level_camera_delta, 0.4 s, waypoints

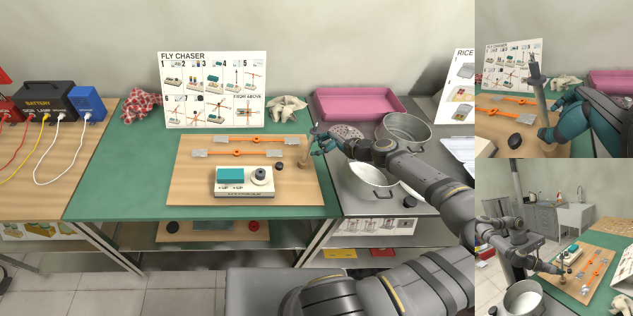R 254 584 529, -77 64 7, 9 0 100, 23, tips 13 14 104, 13 64 106, 5 37 62. Base. Head 1 50. Camera 698, 0 77 64, 100 0 0

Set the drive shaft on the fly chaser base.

R494501501500500500501t500500500i500501500m500500500 E500500
